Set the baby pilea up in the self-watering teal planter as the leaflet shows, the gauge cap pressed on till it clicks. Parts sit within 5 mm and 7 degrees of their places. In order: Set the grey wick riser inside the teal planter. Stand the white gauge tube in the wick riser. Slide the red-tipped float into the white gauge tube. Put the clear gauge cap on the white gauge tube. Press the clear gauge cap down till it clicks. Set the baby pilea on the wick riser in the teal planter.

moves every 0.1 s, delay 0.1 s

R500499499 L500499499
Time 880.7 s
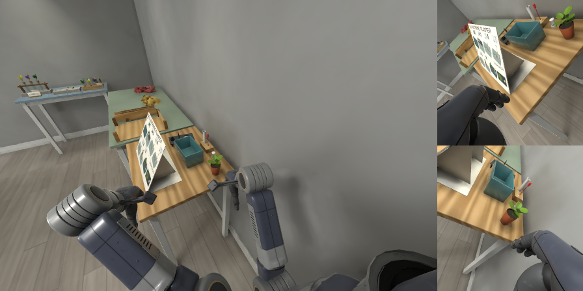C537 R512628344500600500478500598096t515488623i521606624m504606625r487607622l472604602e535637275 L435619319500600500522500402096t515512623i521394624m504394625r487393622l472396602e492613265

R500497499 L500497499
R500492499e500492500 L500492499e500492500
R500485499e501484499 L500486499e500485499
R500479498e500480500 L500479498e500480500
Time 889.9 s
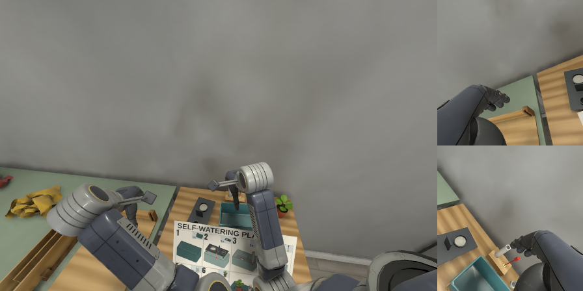C537 R512628344500600500478500598096t515488623i521606624m504606625r487607622l472604602e535637275 L435619319500600500522500402096t515512623i521394624m504394625r487393622l472396602e493613265

hold
hold
Ri501500500r500489501l500498501
Ri502500500m501500500r500458494l502476507
Ri502500500m502500500r502437467l506446496
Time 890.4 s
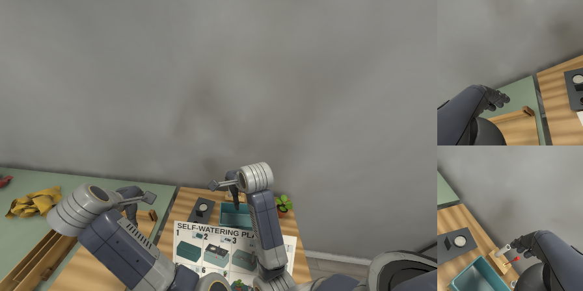C537 R512628344500600500478500598096t515488623i522605624m504606625r487588622l472596606e535637275 L435619319500600500522500402096t515512623i521394624m504394625r487393622l472396602e492613265

Rm502500500r503451448l507440468
Rl505464455
Rl501490466
Rl500501485
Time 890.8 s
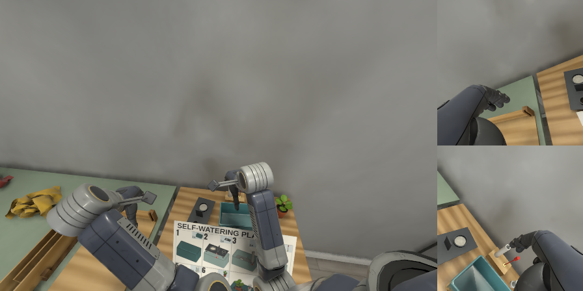C537 R512628344500600500478500598096t515488623i523606624m506606625r490539571l479538566e535637275 L435619319500600500522500402096t515512623i521394624m504394625r487393622l472396602e492613265

Rr500501495
R499499499l500501497
R495498500500500501500
R487497501500499502500
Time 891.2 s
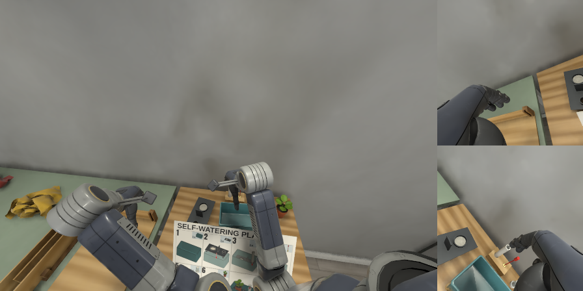C537 R511628345499600500478500598096t515488623i523606624m506606625r490540566l478539560e535637276 L435619319500600500522500402096t515512623i521394624m504394625r487393622l472396602e492613265

R479495503500498504500e500496510
R472493504500498505500e502495515
R467493504499498505500e501493517
R462493503498498506500e500491520
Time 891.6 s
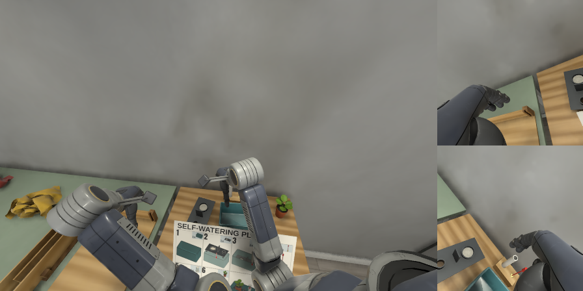C537 R499626347493600499475500597096t515488623i523606624m506606625r490540566l478539559e535635281 L435619319500600500522500402096t515512623i521394624m504394625r487393622l472396602e492613265

R459493502498498506500e501490522
R458494501497499505500e502488524
R460497500496500504500e504485526
R463501499495501502500e506483527
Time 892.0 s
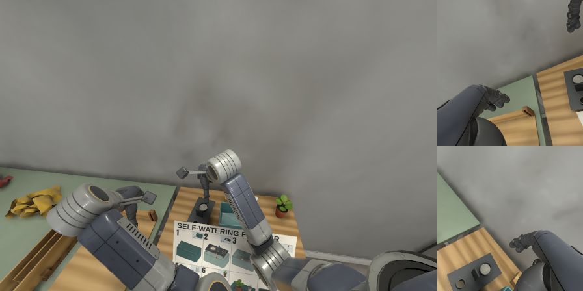C537 R480624347486599493474503596096t515488623i523606624m506606625r490540566l478539559e536629292 L435619319500600500522500402096t515512623i521394624m504394625r487393622l472396602e493613265

R468506499495503501500e507482527
R475510501495506499500e509480527
R484515503495508497500e510478526
R492519506495510496500e512478525
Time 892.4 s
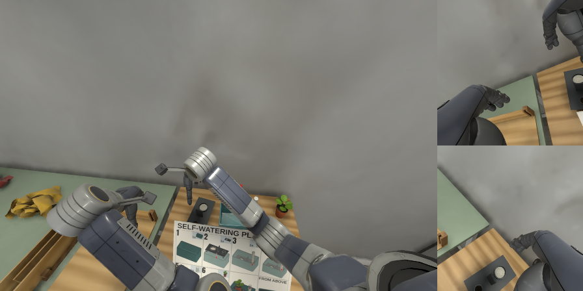C537 R469628348488598487482511598096t515488623i523606624m506606625r490540566l478539559e539620304 L435619319500600500522500402096t515512623i521394624m504394625r487393622l472396602e493613265

R500521509496512495500e512477523
R508522512497514494500e512477521
R514521514497515494500e512477518
R518520516498515494500e511478515
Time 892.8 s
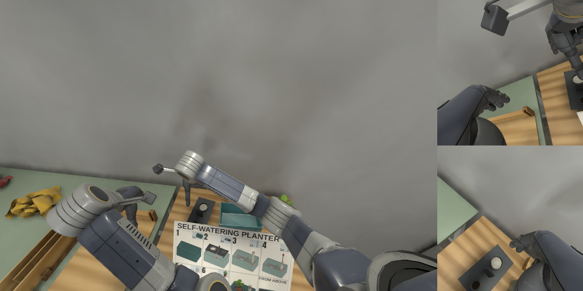C537 R472638353493598483504518598096t515488623i523606624m506606625r490540566l478539559e545610313 L436619319500600500522500402096t515512623i521394624m504394625r487393622l472396602e493613265

R520517516500514494500e510480513
R521514515501512494500e509483511
R519510512501510496500e507486508
R516507509501509497500e505490505
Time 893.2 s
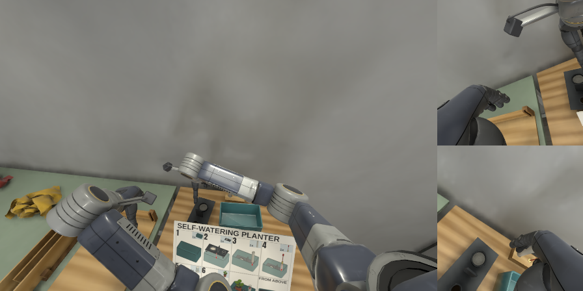C537 R481645361498599484524516596096t515488623i523606624m506606625r490540566l478539559e549603318 L435619319500600500522500402096t515512623i521394624m504394625r487393622l472396602e493613265

R510504506501506498500e502493504
R505502502
hold
hold
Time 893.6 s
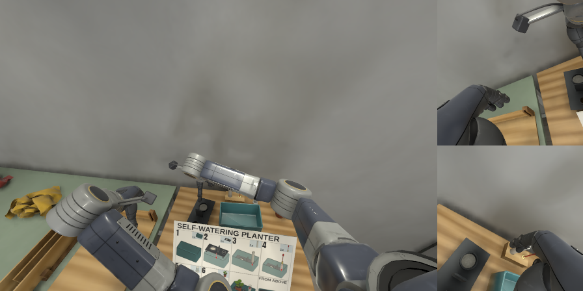C537 R484647363499599485530515594096t515488623i523606624m506606625r490540566l478539559e550601319 L435619319500600500522500402096t515512623i521394624m504394625r487393622l472396602e493613265

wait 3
R499498498
hold
R500499498
hold
hold
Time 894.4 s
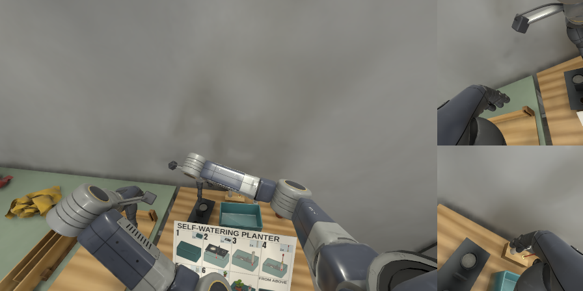C537 R484646362499599485529515594096t515488623i523606624m506606625r490540566l478539559e550601319 L435619319500600500522500402096t515512623i521394624m504394625r487393622l472396602e493613265

R497507499t500504501i500493501m500496500
R494516500t500512501i500485501m500488500
R490528500500500499500i500486500m500488500
R487537501t500513500i501489500m500488500
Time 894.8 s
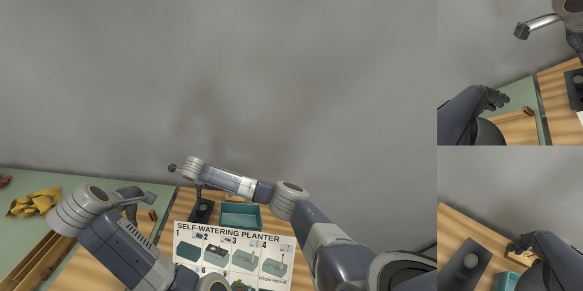C537 R481654363500599484530515594080t515498624i523591625m506596625r490540566l478539559e547603318 L435619319500600500522500402096t515512623i521394624m504394625r487393622l472396602e492613265

R486541501t500512500i501488500m500488500e483508494
R486541501t500513500i500487500m500488500
R488536501t500513500i500488500m500488500
R491530500t500511500m500488500
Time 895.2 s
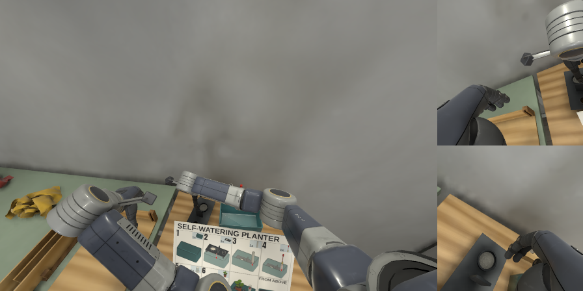C537 R475672364500599484530515594050t515513624i524576625m506581625r490540566l478539559e540608314 L436619319500600500522500402096t515512623i521394624m504394625r487393622l472396602e493613265

R495521499t500510500i500495500m500490500
R498514497t500502500i500496500m500495500
R500506498t500503500m500497500
Ri500498500m500498500
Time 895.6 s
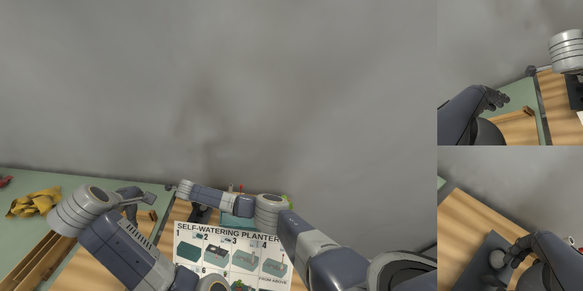C537 R474679363500599484529515594035t515521624i524570625m506571625r490540566l478539559e537609313 L436619319500600500522500402096t515512623i521394624m504394625r487393622l472396602e493613265

Rt501512498i499494499m500493498r500500498l501500498
Rt500503500i500499500m500498500r499500500l501500500
R500501499t500498500i500502500m500502500r500500501
R501508497r500500501l500500501
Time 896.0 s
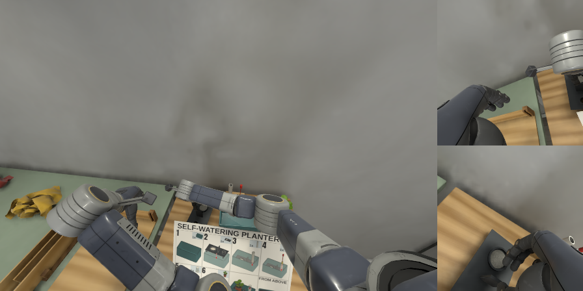C537 R474679364500599485530515594028t515526624i524568625m506568625r490540566l479539559e537610313 L435619319500600500522500402096t515512623i521394624m504394625r487393622l472396602e493613265

R501516495
R501519495
R500518495
R500517496
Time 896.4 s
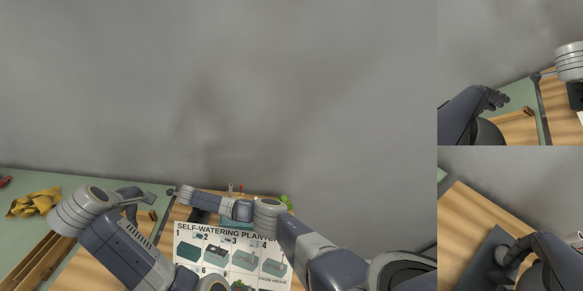C537 R474687362500599485530515594032t515523624i524570625m506571625r490540566l479539559e535612310 L436619319500600500522500402096t515512623i521394624m504394625r487393622l472396602e493613265

R500514497e495501499
R500507498
hold
hold
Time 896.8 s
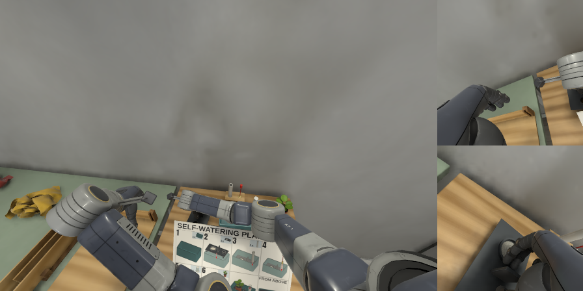C537 R474691361500599485530515594032t515523624i524570625m506571625r490540566l479539559e534612310 L436619319500600500522500402096t515512623i521394624m504394625r487393622l472396602e493613265

Rt500507500i497493500m498493500
Rt501514501i498493501m497492502
Rt501515500i499493500m498492501
Rt501510500i500493500m500492500
Ri500493500m501491499
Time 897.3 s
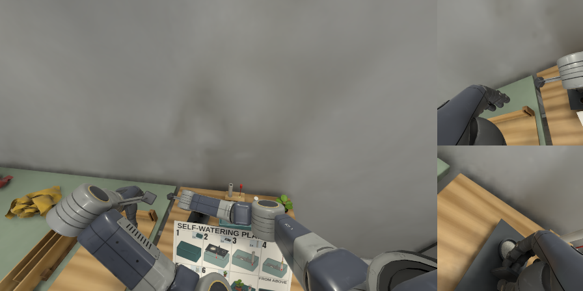C537 R474691361500599485530515594011t516537625i522563626m503562626r490540566l479539559e534612310 L436619319500600500522500402096t515512623i521394624m504394625r487393622l472396602e493613265

Ri499493500
Rm500496499
Rt499502499m500495498
Rt499503499i500496499m500494498
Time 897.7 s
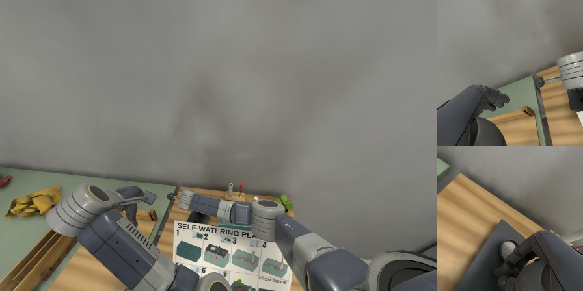C537 R474691361500599485530515594003t516538625i521556626m504556626r490540566l479539559e534612310 L436619319500600500522500402096t515512623i521394624m504394625r487393622l472396602e493613265

Rt498505498i500495498m500494497
Rt498507498
Rt498508497m500496497
Rt499511496i500497498m500498497
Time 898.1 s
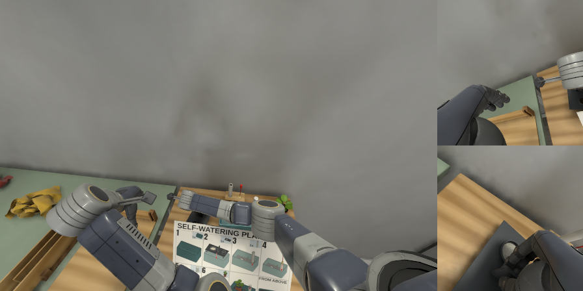C537 R474691361500599485530515594001t515538624i521554625m503553625r490540566l479539559e534612310 L436619319500600500522500402096t515512623i521394624m504394625r487393622l472396602e493613265

hold
hold
hold
R500497499
R500489499
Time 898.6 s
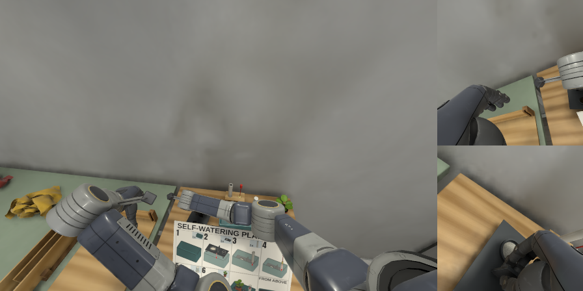C537 R474691361500599485530515594001t515539624i521556625m503555624r490540566l479539559e534612310 L436619319500600500522500402096t515512623i521394624m504394625r487393622l472396602e493613265

R501481499500499500500
R502476498500494499500
R503473498501489498500
R505473498502485498500
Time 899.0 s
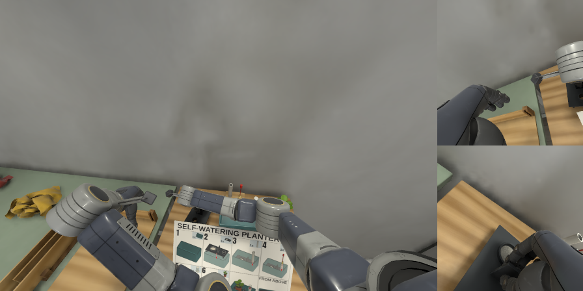C537 R475681361503599486521514597001t515540624i521556625m503555624r490540566l479539559e540611312 L436619319500600500522500402096t515512623i521394624m504394625r487393622l472396602e493613265

R506474497502483499500e522493507
R507475496501482498500
R508476496501482498500
R510477496502482499500
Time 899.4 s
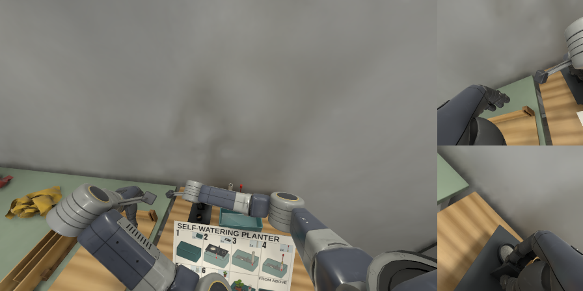C537 R478670360509599489495511599001t515540624i521556625m503555624r490540566l479539559e550608314 L435619319500600500522500402096t515512623i521394624m504394625r487393622l472396602e493613265

R512478496502482499500
R515480495502482498500
R518482494502482499500e531492499
R520485494502482500500e533492497
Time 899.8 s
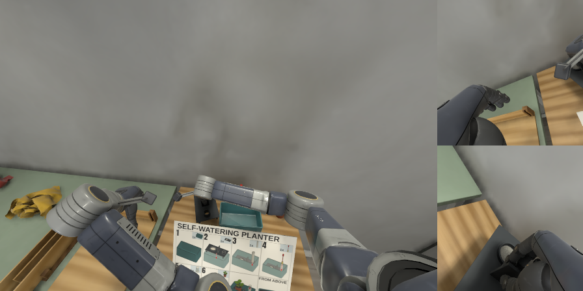C537 R485661359512599496467508594001t515540624i521556625m503555624r490540566l479539559e564606314 L435619319500600500522500402096t515512623i521394624m504394625r487393622l472396602e493613265

R521487494502482499500e533493493
R522489493503482499500e533494490
R523491493503482500500e534493488
R524493494502482501500e534493486
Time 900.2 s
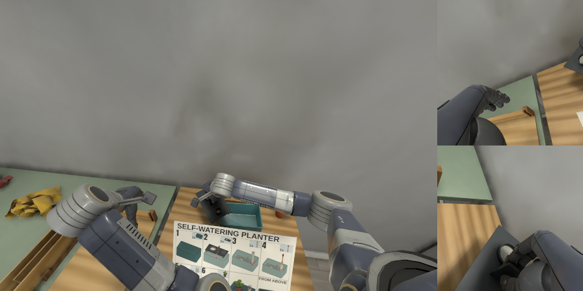C537 R495657357513599504442504582001t515540624i521556625m503555624r490540566l479539559e579603310 L435619319500600500522500402096t515512623i521394624m504394625r487393622l472396602e492613265

R525495494502482501500e533491485
R525496493502482501500e532488484
R525496494502482500500
R525497494503482500500
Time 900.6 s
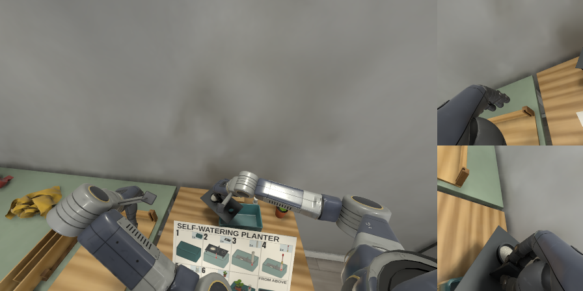C537 R506655355510599510422501562001t515540624i521556625m503555624r490540566l479539559e593598302 L435619319500600500522500402096t515512623i521394624m504394625r487393622l472396602e492613265

R526497494503482501500
R525496494502482501500
R525496494502481500500
R526497493502481500500
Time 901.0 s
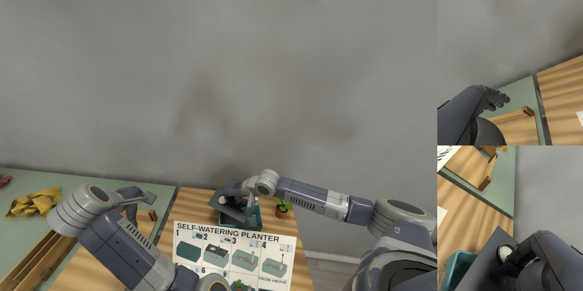C537 R517654353505598517408498538001t515540624i521556625m503555624r490540566l479539559e604590295 L435619319500600500522500402096t515512623i521394624m504394625r487393622l472396602e492613265

R525497493502482501500
R523497494503483501500
R519499495502485500500
R512505496501490500500
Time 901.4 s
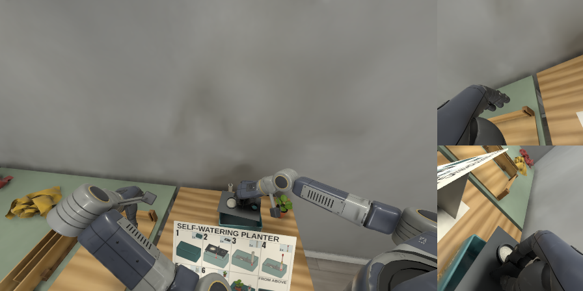C537 R528653351499598521401496514001t515540624i521556625m503555624r490540566l479539559e609591287 L435619319500600500522500402096t515512623i521394624m504394625r487393622l472396602e492613265

R506510497501494500500e500505497
R502507498e499503500
hold
hold
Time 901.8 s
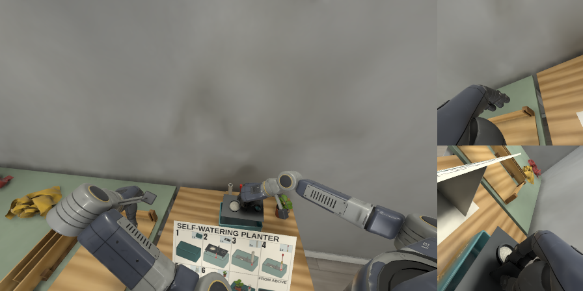C537 R530656350498598521400496509001t515540624i521556625m503555624r490540566l479539559e609592286 L435619319500600500522500402096t515512623i521394624m504394625r487393622l472396602e492613265

R500504500500498503500
R500510502500496506500
R500514503501495507500
R500515503501495506500
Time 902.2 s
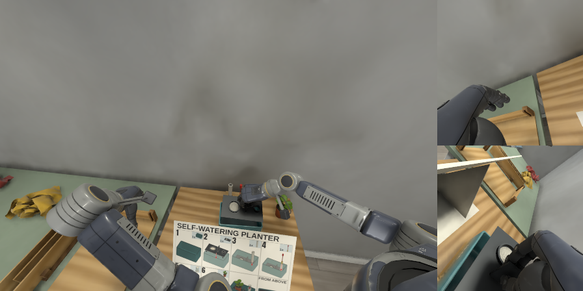C537 R529660352490597521401489504001t515540624i521556625m503555624r490540566l479539559e607599284 L435619319500600500522500402096t515512623i521394624m504394625r487393622l472396602e492613265

R499515501500497504500
R498514500e494508501
R498513499e495506502
R499513499e495507501
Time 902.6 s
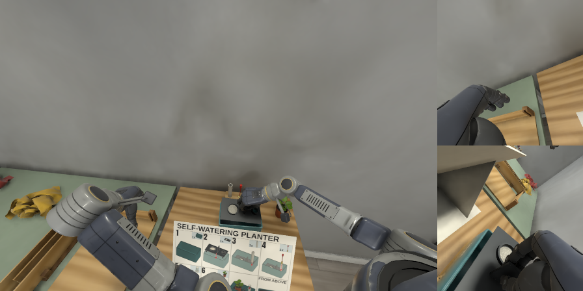C537 R529667352485597521401485501001t515540624i521556625m503555624r490540566l479539559e605604283 L435619319500600500522500402096t515512623i521394624m504394625r487393622l472396602e492613265

R500512498e496506500
R502509498
R502508497
R501509497
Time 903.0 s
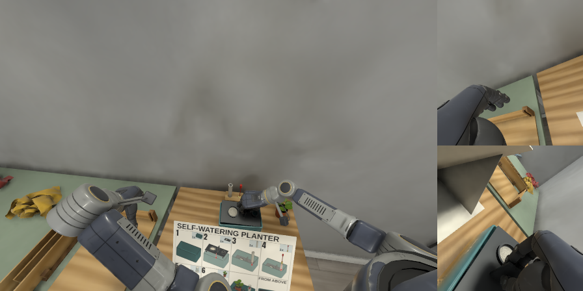C537 R530672352486597521401485501001t515540624i521556625m503555624r490540566l479539559e603607282 L435619319500600500522500402096t515512623i521394624m504394625r487393622l472396602e492613265

R500510499498500499500
R499510501496500498500
R497510502496500498500
R497509502496499498500
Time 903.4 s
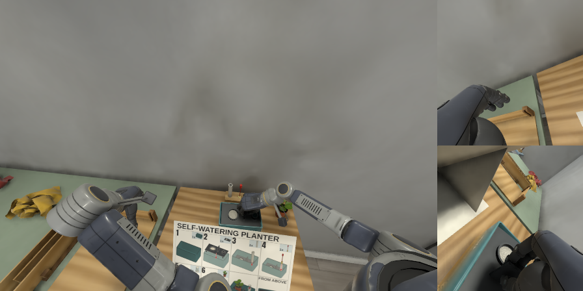C537 R530677353488598516401487502001t515540624i521556625m503556624r490540566l479539559e601608285 L435619319500600500522500402096t515512623i521394624m504394625r487393622l472396602e492613265

R498505500
hold
hold
hold
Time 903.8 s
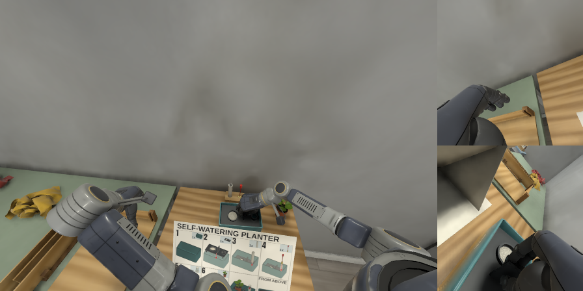C537 R529679353488598514401488501001t515540624i521556625m503556624r490540566l479539559e600608286 L435619319500600500522500402096t515512623i521394624m504394625r487393622l472396602e492613265

R499503500498501499500
R498508501495501498500
R498512502494500498500
R498514502494500498500e489500515
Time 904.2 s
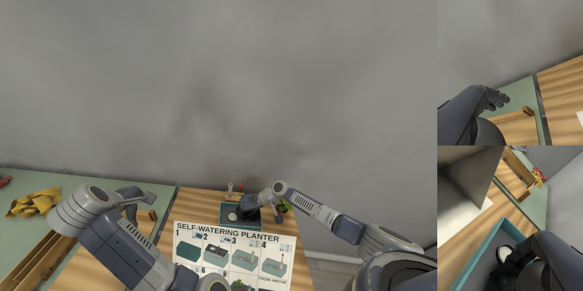C537 R529682353491599508400490502001t515540624i521556625m503556624r490540566l479539559e597608290 L435619319500600500522500402096t515512623i521394624m504394625r487393622l472396602e492613265

R498514501496500499500e490501511
R499513500
R500510498
R500507498
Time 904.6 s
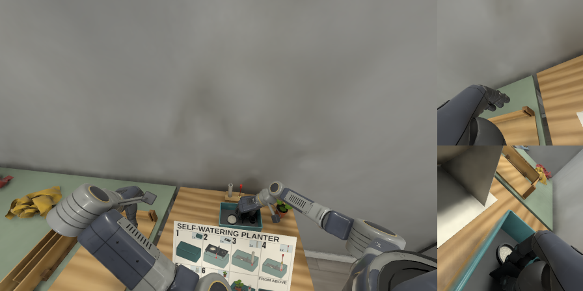C537 R529689354491600504400491502001t515540624i521556625m503556624r490540566l479539559e594610292 L435619319500600500522500402096t515512623i521394624m504394625r487393622l472396602e492613265

hold
R499500499
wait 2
Rt499500500i500499500m500499500
Rt501500500i500499500m500499500
Rt500499500i500501500m500501500
Rt500498500i500503500m500503500
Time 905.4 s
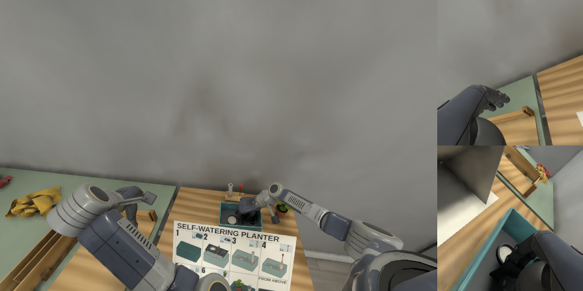C537 R529690354491600504400491503003t515538624i521557625m503556625r490540566l479539559e593611292 L435619319500600500522500402096t515512623i521394624m504394625r487393622l472396602e492613265

Rt500497500i500504500m499504500
Rt500491500i500508500m500509500
Rt500484500i501514500m501515500
Rm502512501
